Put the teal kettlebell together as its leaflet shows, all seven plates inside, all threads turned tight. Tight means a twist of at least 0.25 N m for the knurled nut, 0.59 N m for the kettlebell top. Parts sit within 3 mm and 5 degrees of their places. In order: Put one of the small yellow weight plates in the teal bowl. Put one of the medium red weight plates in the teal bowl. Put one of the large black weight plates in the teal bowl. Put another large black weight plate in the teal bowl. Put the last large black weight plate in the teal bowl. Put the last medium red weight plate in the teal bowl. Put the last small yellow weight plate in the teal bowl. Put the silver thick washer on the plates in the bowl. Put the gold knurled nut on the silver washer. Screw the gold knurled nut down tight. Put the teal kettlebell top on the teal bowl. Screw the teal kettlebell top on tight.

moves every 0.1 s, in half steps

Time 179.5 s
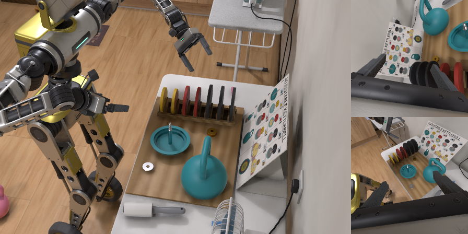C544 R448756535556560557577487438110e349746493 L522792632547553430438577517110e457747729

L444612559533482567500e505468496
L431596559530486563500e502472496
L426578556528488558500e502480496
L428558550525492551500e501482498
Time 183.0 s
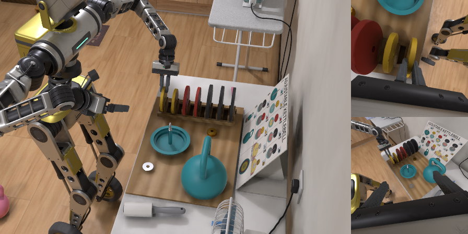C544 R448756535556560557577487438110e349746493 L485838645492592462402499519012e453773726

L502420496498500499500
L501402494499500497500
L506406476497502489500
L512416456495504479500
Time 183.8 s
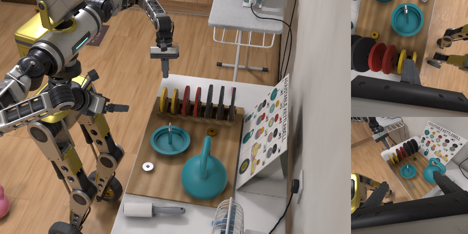C544 R448756535556560557577487438110e349746493 L487813638503591459403513520000e457766727

L499514506501500503536
L499530515502500505500
L499538520502500505500
L496540520502500505500
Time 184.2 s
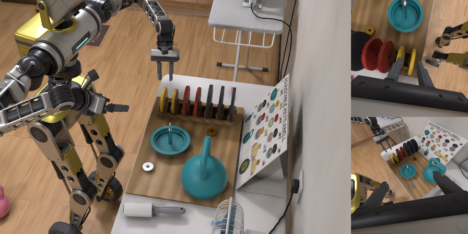C544 R448756535556560557577487438110e349746493 L487820641500592460402509520036e456764728

L496540520501500507500
L498540521501500507500
L498542521502500505500
L497542519502500505500
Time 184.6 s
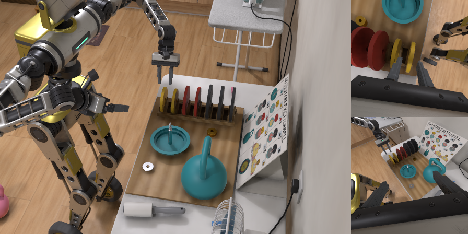C544 R448756535556560557577487438110e349746493 L486828645496592461402504520036e455763729

L498542512502500505500
L497544505502500505500
L497542494
L498538487
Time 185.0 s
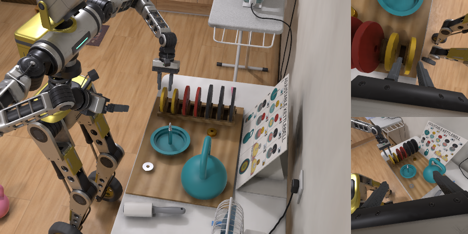C544 R448756535556560557577487438110e349746493 L486838646493592462402501521036e453770727

L498522490
L499506497
hold
L500500500500500500464
L500500500
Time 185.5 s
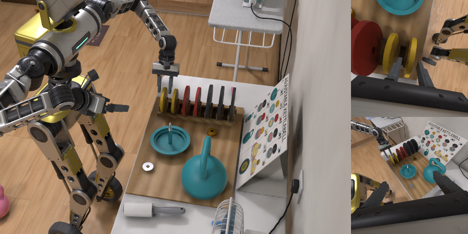C544 R448756535556560557577487438110e349746493 L485840645493592462402501520034e453774726

hold
hold
L500496500
L500476500
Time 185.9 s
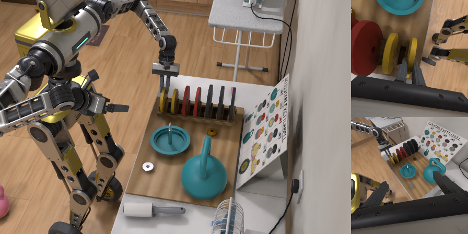C544 R448756535556560557577487438110e349746493 L485840645493592462402500520012e453774726

L500450500
L502418496
L505396491497500496500
L509396473494502486500
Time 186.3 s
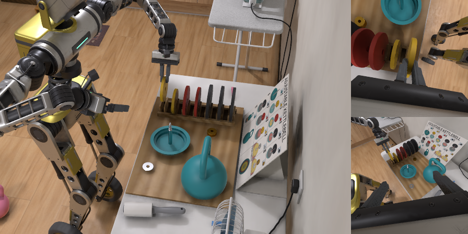C544 R448756535556560557577487438110e349746493 L486822644495592462402503521012e455763728

L511412454492504477500
L515438438490504472500
L520462427488504467500
L519480424489504465500
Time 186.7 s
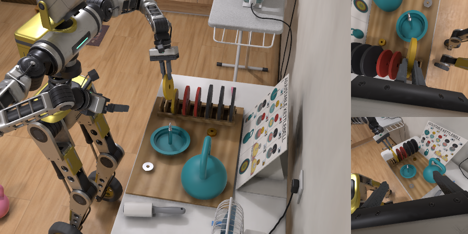C544 R448756535556560557577487438110e349746493 L490811630515589456406527523012e459772724

L518486426489506465500
L517490430486506466500
L514492435486504466500
L509496439489504465500
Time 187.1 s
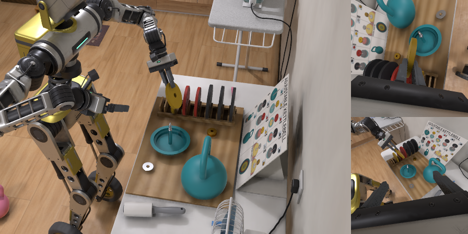C544 R448756535556560557577487438110e349746493 L493810615536579449418552522012e462787712

L506498445489504465500
L503502452487504464500
L496508460487502464500
L489514469489502465500
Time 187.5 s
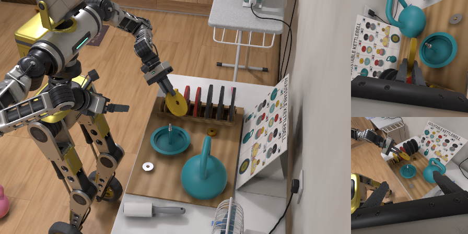C544 R448756535556560557577487438110e349746493 L494812605554562443435573518012e459797705

L485516476489502465500
L482518482490500463500
L482520484490498463500
L481522481489498465500
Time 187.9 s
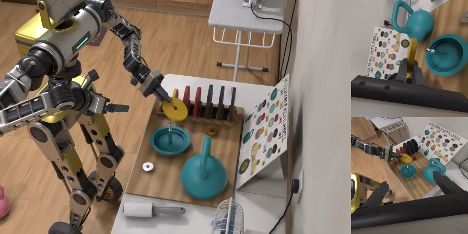C544 R448756535556560557577487438110e349746493 L491817601569542440456589512012e447805704

L482522482489498465500
L484522483490498463500
L484520483490496463500
L484520483490496463500
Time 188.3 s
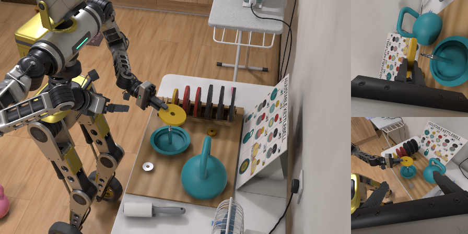C544 R448756535556560557577487438110e349746493 L488822596578517440481598504012e431812700

L484520483492496464500
L486518484493496469500
L490510488494498477500
L497500494e494504490
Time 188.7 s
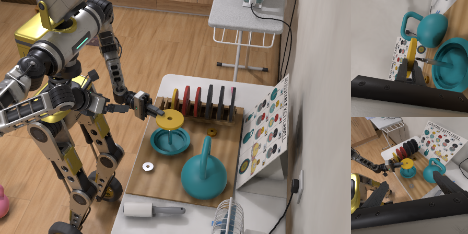C544 R448756535556560557577487438110e349746493 L485826593581500441500600500012e423816695

L499496497498500495500
L500494500
hold
L502496501
L502512501
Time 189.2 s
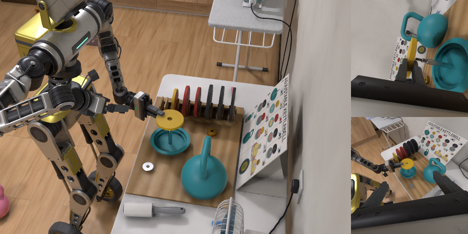C544 R448756535556560557577487438110e349746493 L485826593581500441500600500012e422816694

L500528500498498495500
L500540500
L501544498499500497500
L500544500
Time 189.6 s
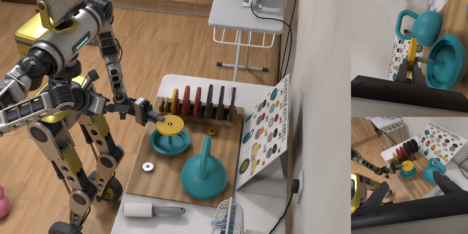C544 R448756535556560557577487438110e349746493 L486835593581499442501600500012e424817692

L500542500
L502540501
L500538500499500497515
L500520500
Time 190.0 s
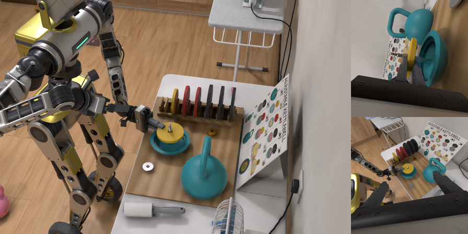C544 R448756535556560557577487438110e349746493 L486845593581499442501600500012e426817690

hold
hold
L500498500498500499500
hold
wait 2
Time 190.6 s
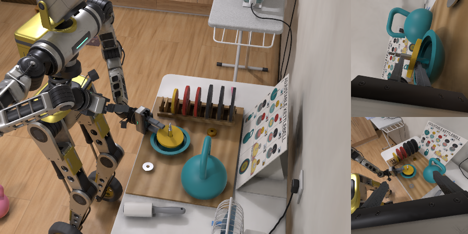C544 R448756535556560557577487438110e349746493 L486846593581499442501600499028e426818689

Le512498502
Le525498504
L499498502e529496504
L488498514e517492516
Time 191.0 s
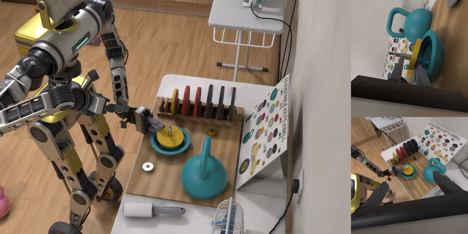C544 R448756535556560557577487438110e349746493 L485846593581498442501600499028e430817690

L474496532500500500508
L472476537503502508500
L478450534504502518500
L495436527505502525500
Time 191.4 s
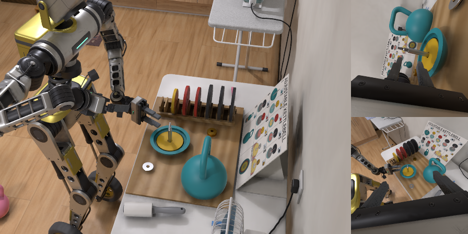C544 R448756535556560557577487438110e349746493 L481839600580508441491600502036e428813699

L508450523507502533500e507472547
L519460524509502534500
L523470530509502534500
L522480536508502536500
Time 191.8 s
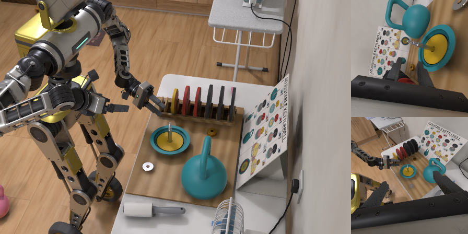C544 R448756535556560557577487438110e349746493 L485831607574533441466594509036e433806709

L521484538510502537500
L522488539510500537500
L524490540511500535500
L526492541511500535500
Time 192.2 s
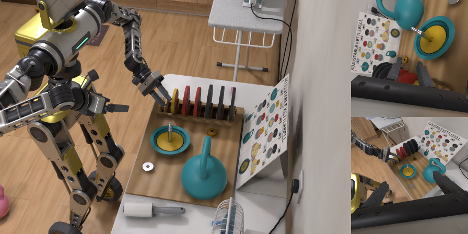C544 R448756535556560557577487438110e349746493 L490828615562556444442580516036e446794717

L526490541510500537500
L526492541510500537500
L525494543510500537500
L526494541510498537500
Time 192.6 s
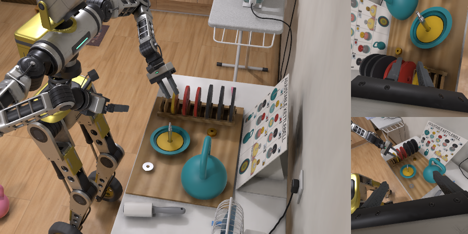C544 R448756535556560557577487438110e349746493 L496826625544574449423560521036e457778722

L528494542510496537500
L528496542510496537500
L528496542510498537500
L529496540507496538500
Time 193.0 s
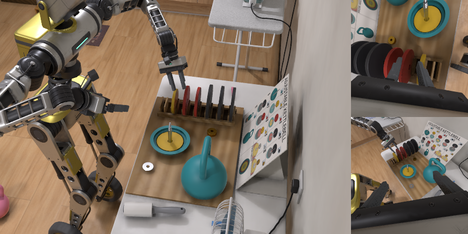C544 R448756535556560557577487438110e349746493 L502825634523587456409535523036e461768724

L529498540508496536500
L528500537510496537500
L528500537510494537500
L524500531507496531500
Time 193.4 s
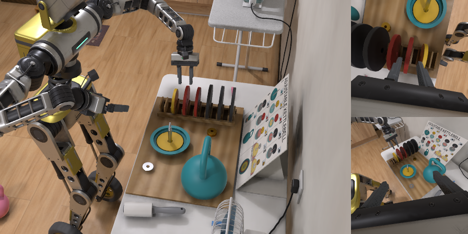C544 R448756535556560557577487438110e349746493 L509825642500593463402508520036e465769721

L517500523505496521500
L509500514505498512500
hold
hold
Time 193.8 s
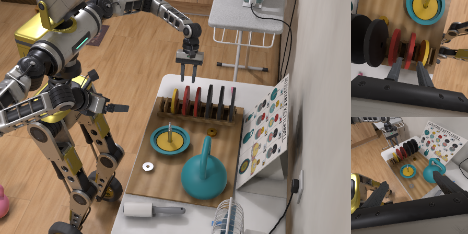C544 R448756535556560557577487438110e349746493 L511825645493593465402500520036e467771718

L500514496500498500500
L500530491
L498540487
L497540485
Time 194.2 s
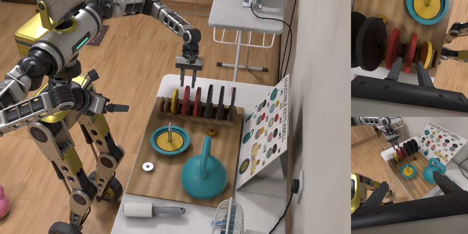C544 R448756535556560557577487438110e349746493 L510831642493593465402500519036e467773717

L498536487
L497530489
L498516495
L499504497
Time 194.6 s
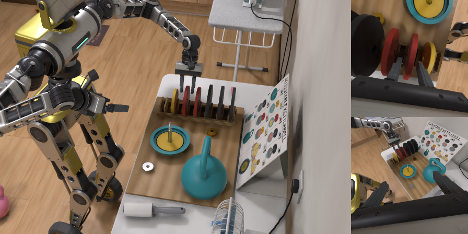C544 R448756535556560557577487438110e349746493 L510836641493593465402500519036e468777715

hold
L500500500500500500464
hold
hold
hold
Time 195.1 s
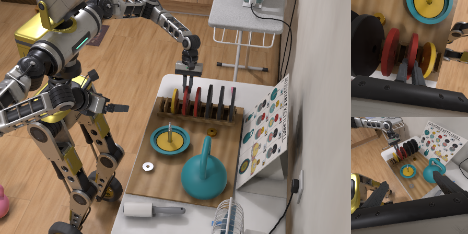C544 R448756535556560557577487438110e349746493 L510836641493593465402500519011e468777715

L500488500
L500466500
L501432498499500497500
L499404493496500495500
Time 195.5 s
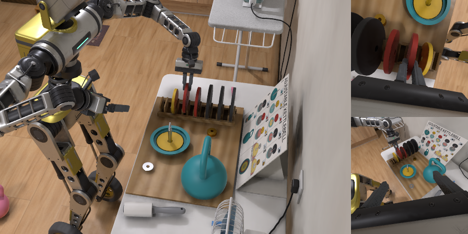C544 R448756535556560557577487438110e349746493 L510830641493594466402500519012e468775716

L493400483493502487500
L484424467490504477500
L476454456489506469500
L475476453488506467500
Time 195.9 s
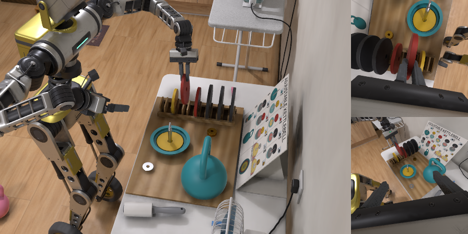C544 R448756535556560557577487438110e349746493 L507815634508592461404517521012e467770719

L475484453488506467500
L475486453488506467500
L475488453488506467500
L475490453488506467500
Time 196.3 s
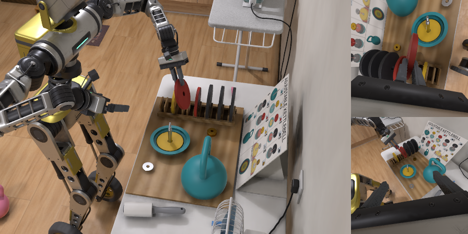C544 R448756535556560557577487438110e349746493 L502814624529584455412543523012e466772718

L475494457488506467500
L477494458486506466500
L477498463486504466500
L478500464487502464500
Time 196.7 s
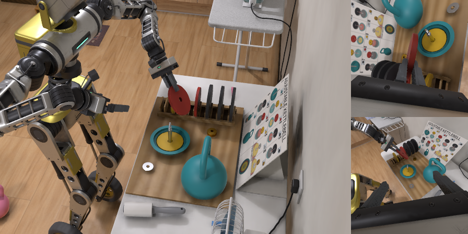C544 R448756535556560557577487438110e349746493 L497814615547570447427565521012e464781716

L479504466487502464500
L480506469487502464500
L480508474487500464500
L480510474488500462500
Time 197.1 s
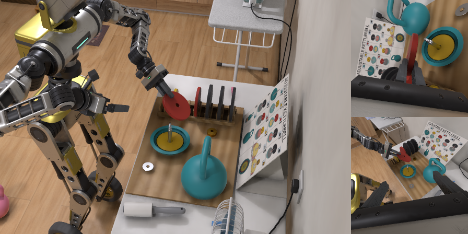C544 R448756535556560557577487438110e349746493 L493817608563552442446583515012e456794712

L481510472490500463500
L481510472490498463500e451546477
L484510471488498462500
L484512471488498462500
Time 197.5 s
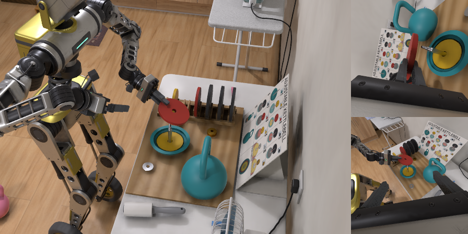C544 R448756535556560557577487438110e349746493 L489821602574532441466594509012e445804707

L483510473488496462500
L483510473490496463500
L486508475491498466500
L491504479492498473500
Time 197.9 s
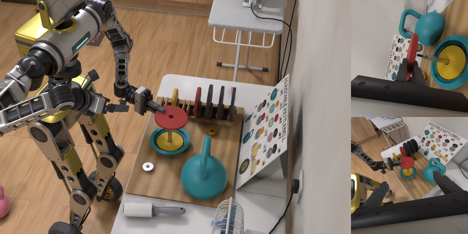C544 R448756535556560557577487438110e349746493 L485825596580506441493600501012e436812699

L493500487494498481500
L497494494
hold
hold
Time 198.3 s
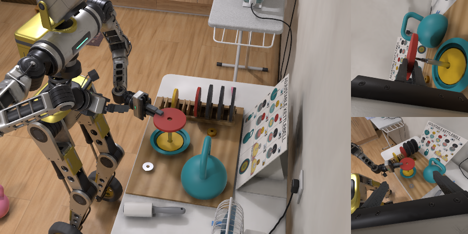C544 R448756535556560557577487438110e349746493 L484826594581500441500600500012e434813697

hold
L501506503
L501520503
L501530503
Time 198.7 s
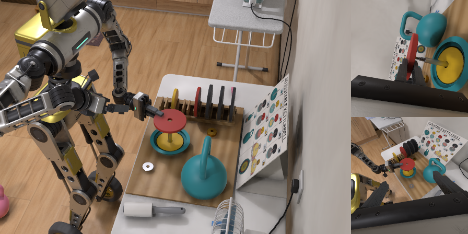C544 R448756535556560557577487438110e349746493 L485829594581500442500600500012e434814697

L500532500
L500534500
L500534500
L500532500
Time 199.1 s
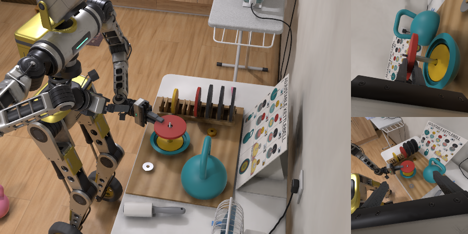C544 R448756535556560557577487438110e349746493 L485838594581500442500600500012e434815694

L499534502
L499534502498500495500
L500526500497500496515
L500512500497500496500
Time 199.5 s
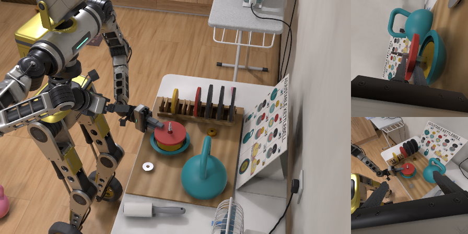C544 R448756535556560557577487438110e349746493 L485845594581499441501600499028e435816692

hold
hold
hold
hold
L491502522
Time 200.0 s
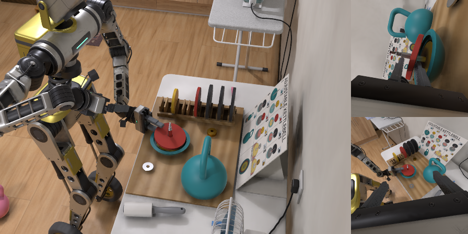C544 R448756535556560557577487438110e349746493 L485846594581498441502600499027e435816691

L485498546499500502508
L484480557503500508500
L488458553505502516500
L506440537506502523500e514456564
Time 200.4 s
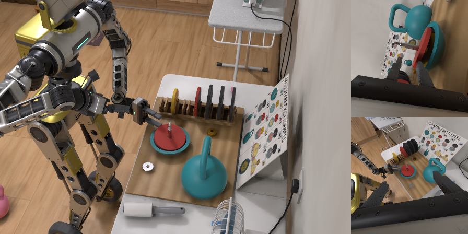C544 R448756535556560557577487438110e349746493 L482841604581504441496600500035e434810703

L520446522510502532500e528458551
L534454518511502535500
L537466524510504537500
L541476530510504537500
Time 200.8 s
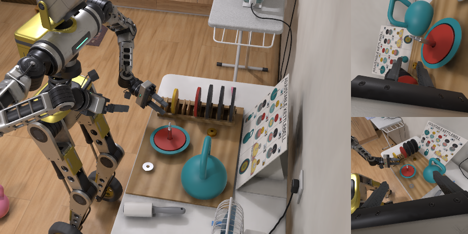C544 R448756535556560557577487438110e349746493 L488831610575529441470595508035e442800713

L544484532510502537500
L546488533512500538500
L546488533513500536500
L548488534512500538500
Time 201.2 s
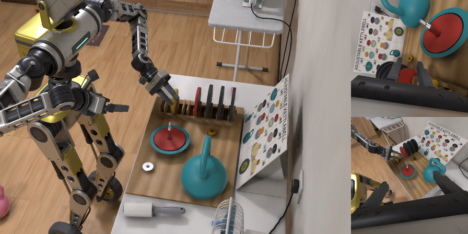C544 R448756535556560557577487438110e349746493 L498828617563553443446583516035e455786719

L548490534512498538500
L548490534510498537500
L549488532510496537500
L549488532512496538500
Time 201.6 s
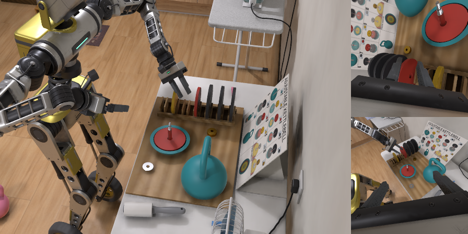C544 R448756535556560557577487438110e349746493 L509825624547572450425563521035e464772720

L549490532512496538500
L549490531510496537500
L549490528510496537500
L549490528510494537500
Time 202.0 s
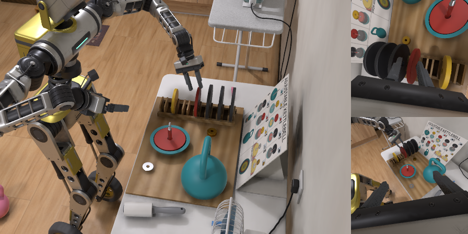C544 R448756535556560557577487438110e349746493 L520823631526587457410538523035e470769717

L549490528510494537500
L550490529510494537500
L549492528511494535500
L540494523507496529500
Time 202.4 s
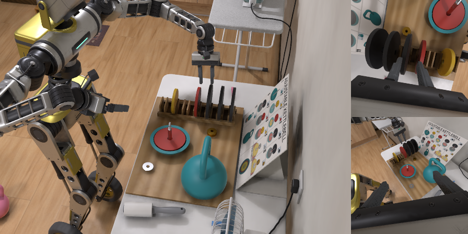C544 R448756535556560557577487438110e349746493 L531820638502594465403510521035e478771707

L529496518505498521500
L515498510503498511500
hold
hold
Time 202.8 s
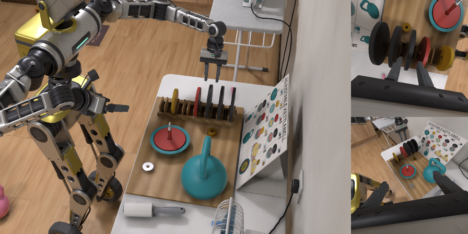C544 R448756535556560557577487438110e349746493 L535820640493594467402500520035e481771702

L500516496503500499500
L498534490504498497500
L497546485
L497548485
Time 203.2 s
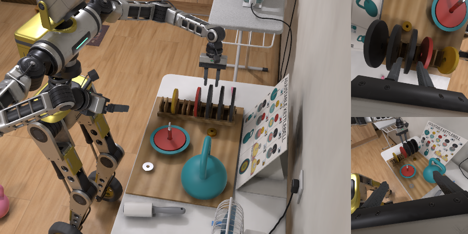C544 R448756535556560557577487438110e349746493 L535825638494595468402500519035e481774700

L497544485
L498536487
L499520493
hold
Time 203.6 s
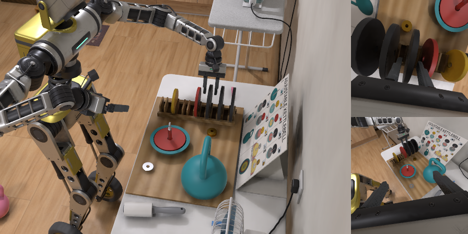C544 R448756535556560557577487438110e349746493 L534834635494595468402501519035e481777698

hold
L500500500500500500464
hold
hold
